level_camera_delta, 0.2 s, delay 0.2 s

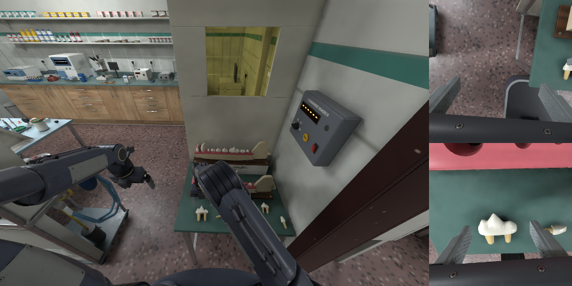R -61 734 402, 1 97 -22, 100 0 3, 80. L -325 527 368, 0 98 17, 100 0 -1, 110. Base. Camera 790, 0 62 78, 100 0 0

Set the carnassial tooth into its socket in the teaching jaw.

R496503496490500500500 L500500500 B500500500
